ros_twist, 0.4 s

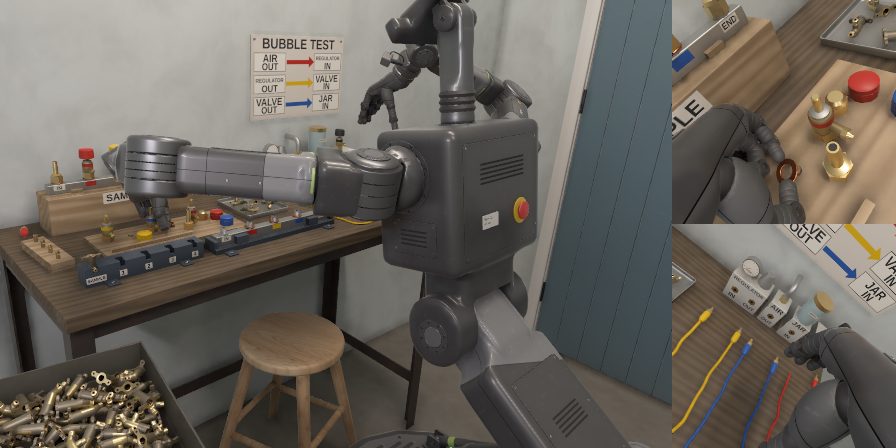R 452 -222 235, 0 0 -100, 100 0 0, 96, tips 15 -12 123, 21 106 124, 4 106 125, -13 107 122, -28 104 102. L 610 300 6, -14 -24 -96, -87 50 0, 10, tips 18 -29 106, 18 -63 108, 6 -44 72, -10 -40 63, -21 -39 57. Base. Camera -509 857 479, 67 -66 -35, -69 -73 6

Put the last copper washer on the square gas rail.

right_twist: {linear: {x: 0.000, y: 0.000, z: 0.000}, angular: {x: 0.00, y: 0.00, z: 0.00}}
right_gripper: {position: 0.096}
right_thumb: {thumb_x: 0.000, thumb_y: 0.000, thumb_z: 0.000}
right_index: {index_x: 0.000, index_y: 0.000, index_z: 0.000}
right_middle: {middle_x: 0.000, middle_y: 0.000, middle_z: 0.000}
right_ring: {ring_x: 0.000, ring_y: 0.000, ring_z: 0.000}
right_little: {little_x: 0.000, little_y: 0.000, little_z: 0.000}
left_twist: {linear: {x: 0.000, y: 0.000, z: 0.000}, angular: {x: 0.00, y: 0.00, z: 0.00}}
left_gripper: {position: 0.000}
left_thumb: {thumb_x: 0.000, thumb_y: 0.000, thumb_z: 0.000}
left_index: {index_x: 0.000, index_y: 0.000, index_z: 0.000}
left_middle: {middle_x: 0.000, middle_y: 0.000, middle_z: -0.011}
left_ring: {ring_x: 0.000, ring_y: 0.000, ring_z: -0.011}
left_little: {little_x: -0.001, little_y: -0.002, little_z: -0.008}
cmd_vel: {linear: {x: 0.000, y: 0.000}, angular: {z: 0.000}}
